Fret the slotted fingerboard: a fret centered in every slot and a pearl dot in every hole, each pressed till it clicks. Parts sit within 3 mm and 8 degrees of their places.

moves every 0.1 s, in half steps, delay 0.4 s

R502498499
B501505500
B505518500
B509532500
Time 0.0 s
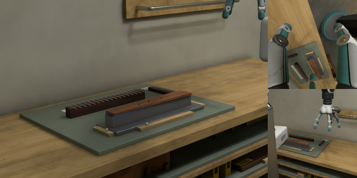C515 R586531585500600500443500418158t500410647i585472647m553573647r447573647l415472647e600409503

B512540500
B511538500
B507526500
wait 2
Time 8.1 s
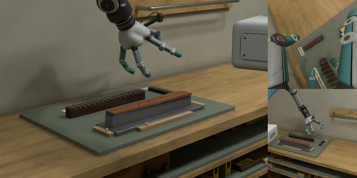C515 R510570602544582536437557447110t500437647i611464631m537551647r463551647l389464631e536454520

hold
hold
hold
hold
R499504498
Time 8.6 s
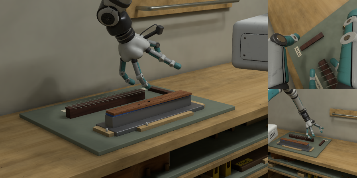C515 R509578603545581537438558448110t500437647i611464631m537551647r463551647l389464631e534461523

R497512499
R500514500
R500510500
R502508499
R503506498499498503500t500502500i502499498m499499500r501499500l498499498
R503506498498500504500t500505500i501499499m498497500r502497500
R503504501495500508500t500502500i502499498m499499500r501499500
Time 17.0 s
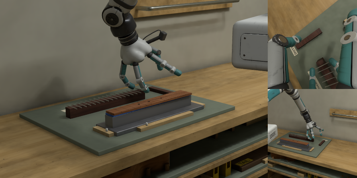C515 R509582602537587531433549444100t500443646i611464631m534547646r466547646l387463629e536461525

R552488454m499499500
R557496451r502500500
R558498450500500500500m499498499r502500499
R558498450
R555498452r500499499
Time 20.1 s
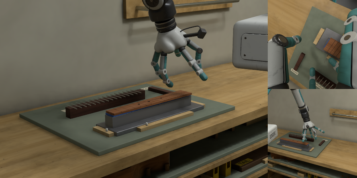C515 R532575581528594518406531484098t500443646i611464631m534546646r467546646l387463629e551436518

R502538499
R503526498
R503512498
hold
hold
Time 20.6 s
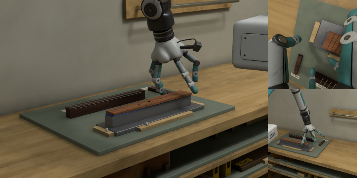C515 R530584582524596516403525495098t500443646i611464631m534546646r467546646l387463629e549442522

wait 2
R498506504492492502500
R498514508487484506500
R500514507491488505500
R501508502497496502500
R506502501
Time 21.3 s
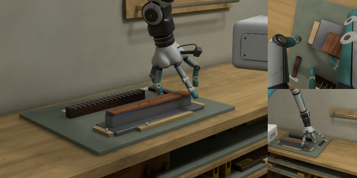C515 R530587582524596516403525495098t500443646i611464631m534546646r467546646l387463629e549444523

R510498505
R510498505
R508500505
R505500504
R505500504
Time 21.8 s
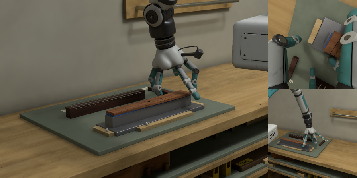C515 R530590584521597511404522486098t500443646i611464631m534546646r467546646l387463629e549447526

R505502504
R505504504
hold
hold
hold
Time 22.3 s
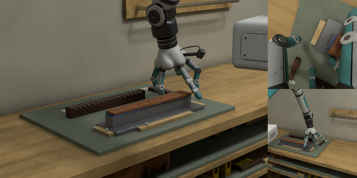C515 R531590585521597511403522486099t500443646i611464631m534547646r467546646l387463629e550447527

R504502500m498499501
R506500501
R509500504
R510500505m497498501
R509500504
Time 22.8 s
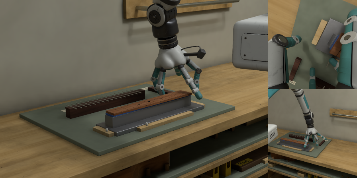C515 R531590586520597511403522486100t500443646i611464631m535547646r467546646l387463629e551448527

R507498503m500499500
R507498503m501500499
R506498506
R504498507
R501498506
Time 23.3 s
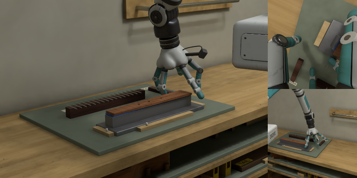C515 R533590587521597511403522486098t500443646i611464631m533546647r467546646l387463629e551448528

hold
R500498500
hold
hold
hold
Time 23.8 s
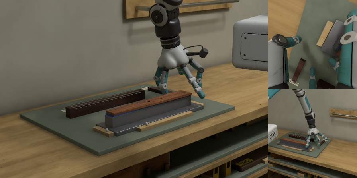C515 R534590589521597511404522486098t500443646i611464631m534546646r467546646l387463629e552448528

hold
hold
R501498497
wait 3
R488498503498488501500
R474498507498474501500
R469500507498470501500
R471502506497472502500
R480506503498482501500
R492508498
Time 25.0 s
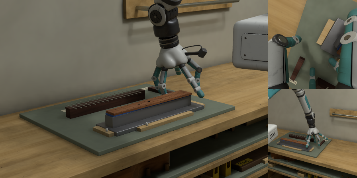C515 R531590590520597512405522480098t500443646i611464631m534546646r467546646l387463629e551449528

R500508496
R502504499
R503502501
R502500503
R501498506
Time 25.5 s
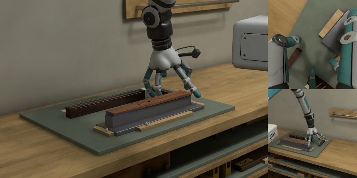C515 R526592591517598513409521464098t500443646i611464631m534546646r467546646l387463629e549451528

R502498508
R504498510
R502498508
R502500508
R504498507
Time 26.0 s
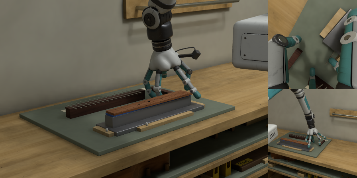C515 R526593592517598514409521464099t500443646i611464631m534546646r467546646l387463629e549452529

hold
R503498501
hold
hold
R500498493
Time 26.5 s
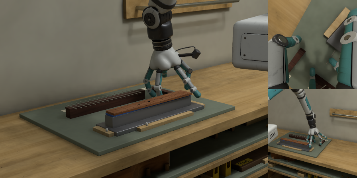C515 R526593594517598513409521464099t500443646i611464631m534546646r467546646l387463629e549453530

R504498488
R508496486
R512498485
R516498488
R515498491
R515498498
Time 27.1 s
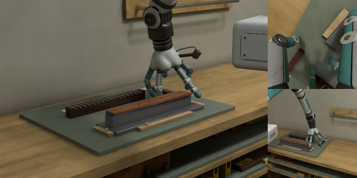C515 R527593593517598514409521464099t500443646i611464631m534546646r467546646l387463629e550452530

R512500504
R509500506
R506498506
R507498507
R507498507
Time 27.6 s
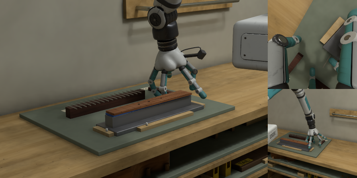C515 R530593591517598514409521464099t500443646i611464631m534546646r467546646l387463629e551450529

R506498506
R504498507
R504498507
R504498507
R504498507
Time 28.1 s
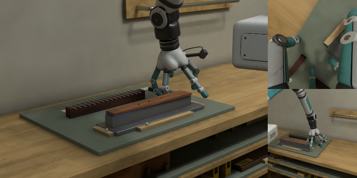C515 R532593594517598513409521464099t500443646i611464631m534546646r467546646l387463629e552451530

R502498508
R502498508
R502498508
R501498506
R501498506
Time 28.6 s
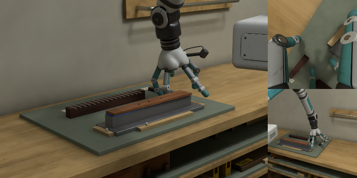C515 R533593596517598513409521464099t500443646i611464631m534546646r467546646l387463629e553452531

R501498506
R501498506
R500498504
hold
hold
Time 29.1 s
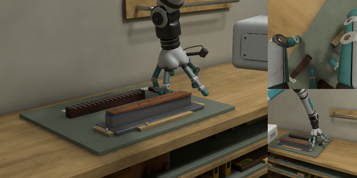C515 R533593598517598513409521464099t500443646i611464631m534546646r467546646l387463629e553453532

hold
R501468497
R501444497t500502500m499499500r501498500
R501450497498502501500t500505500m497496500r503496500
R501472497498508501500t500509500m495493500r505493500
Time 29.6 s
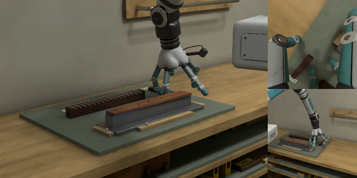C515 R533593599517598513409521464099t500443646i611464631m534546646r467546646l387463629e553454532

R499482498501514502500t500511500m493491500r506491500
R497486495501520502500t500511497m493491498r507490497
R495486491500528504500t500511493m493491494r507490493
R495486491501532506500t500511490m493491491r507491491
R495488491501536506500t500511489m494491489r506492489
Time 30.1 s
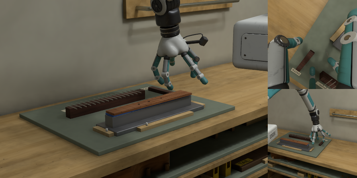C515 R532583599517598513408520468087t500449647i611464631m531542646r470542646l387463629e555448530

R494490490500538504500t500511492m494492491r506492492
R495492491500536504500t500509496m494492495r506492495
R493494493501536506500m494491498r506491498
R495496491501536506500m493491500r506491500
R494496490500538504500t500502500m497496500r503496500
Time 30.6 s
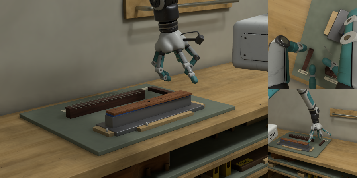C515 R531580597516598509401516496052t500467635i611464631m520528636r480527636l387463629e555446528

R494498490500538504500t500504500m497496500r503496500
R494498490501536506500t500507500m498497500
R496498490501536506500
R495498491500536504500t500505500
R495498491500536504500t500503498i501500499m497497498r503497498l502500501
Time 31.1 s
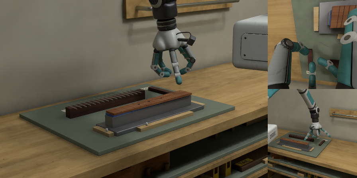C515 R529579595514599504405512530030t500474633i611464631m513518633r487517633l387463629e555446528

R494498490501536506500t500501500i502499498m500499500r501499500l501500500
R495498491501538506500l499500500
R495498491501538506500
R495498491500536504500i501500499m500501500l499500500
R494500490500536504500
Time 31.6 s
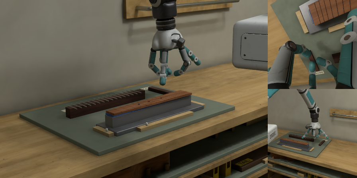C515 R527579593510599501421507561019t500482632i611464631m510514633r490514632l388463630e555445528

R494500490503536505500
R494500490503536505500i502500498
R495502491501536506500
R495504491500534504500i503499497
R496504493500530504500
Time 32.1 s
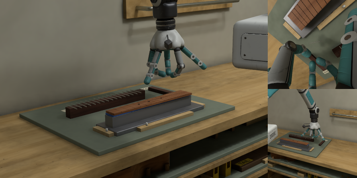C515 R524580591505600500447503584020t500482633i611464631m510514633r490514633l387463629e555445528

R496506493500524504500
R500506496501516502500
R501514494501508502500
R501548497
R502578499500502500500
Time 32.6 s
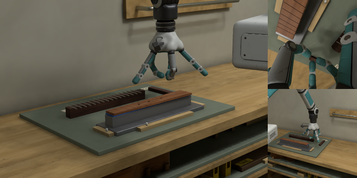C515 R523581589502600500473501596020t500482633i611464631m510515633r490514633l387463629e555444527

R502560499
R500520500
hold
hold
hold
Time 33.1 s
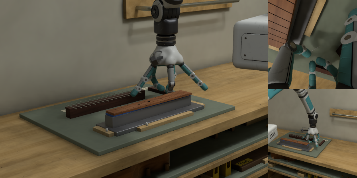C515 R522593588501600500481500598020t500482633i612464630m510515633r490514633l387463629e553450531

R501508497t500502500i501500499m499498500r501498500
R500518496t500502499m499498499r501499499
R501522497t500506495i499500501m497495496r503495496l502501502
R502518499t500501500i502499498m500499500r500499500l500500499
R502512499t500504498i500500499m498497498r502497498l501500501
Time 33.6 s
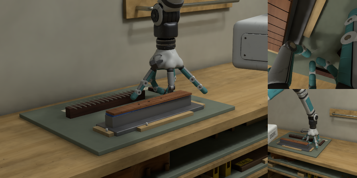C515 R522594588500600500481500598020t500482633i612464630m510515633r490514633l387463629e553452531

R502508499t500506497i498501502m496495497r504495497l503501503
Rt500499501i501500499m500501501r500501501l499499499
Ri504499496
Rt500496504
Rl497499497
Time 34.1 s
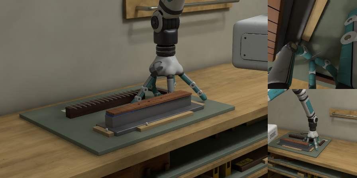C515 R522599588500600500481500598011t500486631i611464631m508511631r492511631l388464630e552456533

R501498497t500501501i503499497m500499501r500499501l498500498
Rt500504500m498497501r502497501
Rt500505500m497496500r503496500
Rt500505500m497496500r503496500
Rt500505500m497496500r503496500l497499497
Rt500505500m497496500r504496500
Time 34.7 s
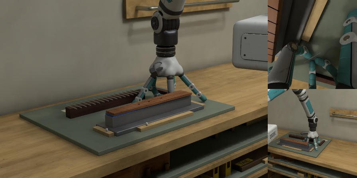C515 R522600588500600500481500598013t500486633i610464632m509512632r492512632l389464631e552456533

Rt500505500m496495501r505495501
Rt500501499i502499498m498499498r502499498
Rt500503496i500500499m497498496r503498496l499500499
R502504496i498501502l502500501
Rt500504498i496501503m496496497r504497497l503501503
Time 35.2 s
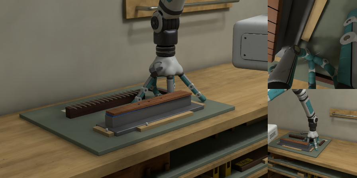C515 R522599588500600500481500598002t500492633i611464631m507507634r494507634l390464632e552456533

Ri497501503l503501502
R502496499t500503499i496501503l502501501
R502494499i495501504m496497497r504497497l502501502
R502488499l505502504
R502484499i496501503l506502504
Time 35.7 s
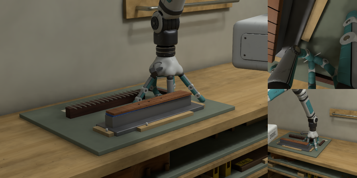C515 R522599588500600500481500598000t500494632i608465633m507507633r494506633l393465635e552456533

R502480499i499501501l503501502
R502480499l502500501
Ri499500500l503500501
Ri500500499l503501502
Ri500499500
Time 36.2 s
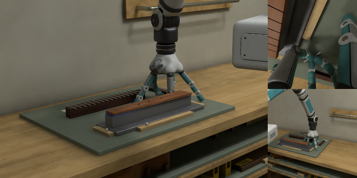C515 R522597588500600500481500598000t500494633i604466637m506507634r494506634l398467638e552454532

R501498497i497501502
R501494497i495502503
R502474499i499501501
R502456499i499501501
R500454496500496500500i498500501
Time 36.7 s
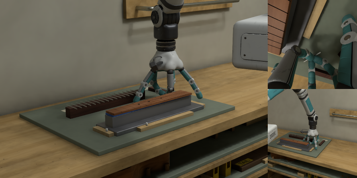C515 R522595588500600500481500598000t500494633i604466637m506507634r494506634l402468641e553453532

R498464492500492500500i499500500
R495472489500486500500
R494476483500480500500i499500500
R493480476500472500500
R489482471500466500500
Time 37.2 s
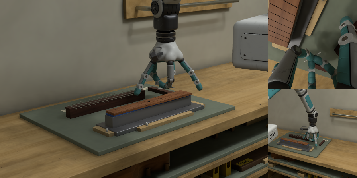C515 R522587587500600500479500598000t500494633i599468640m506507634r494506634l402468641e554448529

R488484470500464500500
R487488468500462500500
R488492470498462501500
R488494470498462501500
R488496470500462500500
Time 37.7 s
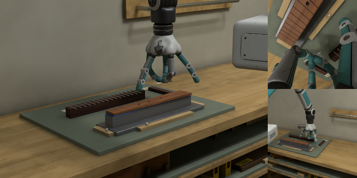C515 R519582582500600501456500590000t500494633i597468641m506507634r494506634l402468641e554442525

R489498467500464500500
R487498468500464500500
R488498470500462500500
R488498470500462500500
R488498470500462500500
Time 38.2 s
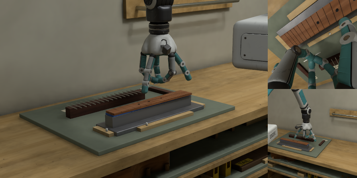C515 R516581574500600500427500569000t500494633i597468641m506507634r494506634l402468641e552439521

R488498470500462500500
R488498470498462501500
R488498470498462501500
R488498470500464500500
R490498469500464500500
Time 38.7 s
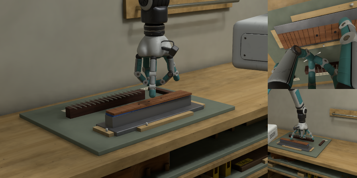C515 R512580566500600501408500539000t500494633i597468641m506507634r494506634l402468641e550436517

R490498469500462500500
R488500470500462500500
R488500470500462500500
R488500470500462500500
R488498470500462500500
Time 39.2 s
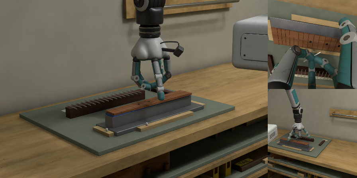C515 R509580558500600500400500508000t500494633i597468641m506507634r494506634l402468641e547434513

R488500470498464501500
R488500470498464501500
R489500471500464500500
R490500473500464500500
R492502475500468500500
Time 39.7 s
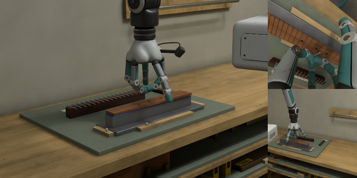C515 R505581549500600500405500469000t500494633i597468641m506507634r494506634l402468641e545433509

R495504480500476500500
R496504486500484500500
R498504492498490501500
R501508497
R503512501
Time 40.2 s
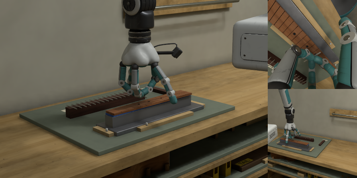C515 R502581542500600500420500440000t500494633i597468641m506507634r494506634l402468641e542432506

R503510501
hold
hold
hold
hold
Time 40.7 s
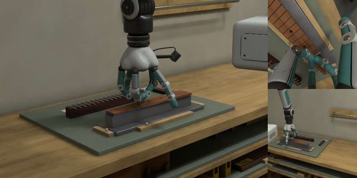C515 R501584540500600499424500435000t500494633i597468641m506507634r494506634l402468641e541434506

hold
R503498501
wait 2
R506504501500498500500
R507508503i501500500
R507510503501498502500t500502498l499500499
R504506502i502500499l499499499
R503502501l498499499
R502500499l498499499
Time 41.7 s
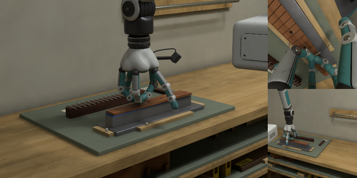C515 R501585541500600499424500435000t500494633i597468641m506507634r494506634l402468641e541434506

R502500499i502499499
Rl499500499
Rt500502499
R503500501
Ri500500499
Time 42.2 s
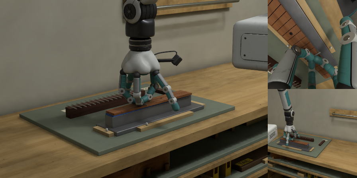C515 R502586541499600500424499435000t500494632i599468640m506506634r493506634l400467639e540435507

R504500502i501500499
Ri501500499
R506500501
hold
hold
hold
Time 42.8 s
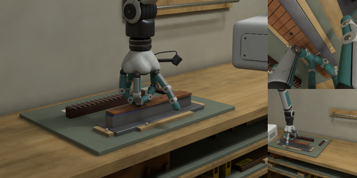C515 R502586541499600500424499434000t500494632i601467638m506506634r494506634l399467639e540435507

R503502501
hold
hold
hold
R504502502
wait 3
R502498499
R501496497
hold
R503498501
hold
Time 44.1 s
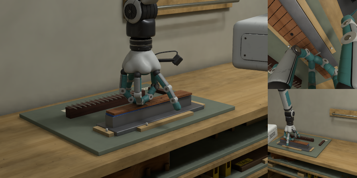C515 R502586542499600500424499435000t500494632i601467638m507506634r494506634l399467639e541435508

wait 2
R504500500
R506500501
hold
R503498501
hold
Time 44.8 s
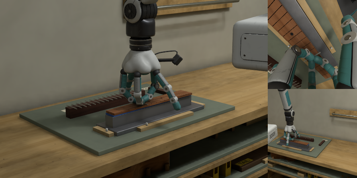C515 R502586542499600500424499434000t500494632i601467638m507506634r494506634l399467639e541435507

hold
R499496498
R497494495
R501496497
R506502501
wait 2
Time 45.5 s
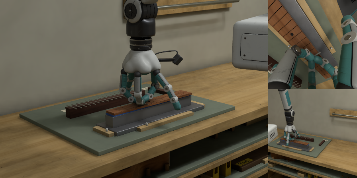C515 R502586542499600500424499435000t500494632i601467638m507506634r494506634l399467639e541435507

hold
Rm497498498r503498498
Rt500501499m499499499r501499499
Rt500499500m500501500r500501500
Rt500497500i503499498m501502500r499502500l497499498
Rt500494500i507498495m502504499r498504499l493498494
Rt500492500i509497493m502505499r498505499l491497493
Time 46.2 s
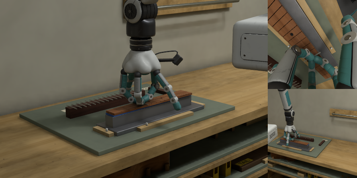C515 R502586542499600500424499434000t500494632i601467638m507506634r494506634l399467639e541435507

Ri508497494l492497493
Ri505498495
Rt500499500i503499497m500501500l496499497
Rt500497500m502503500r498503500
Ri502499498
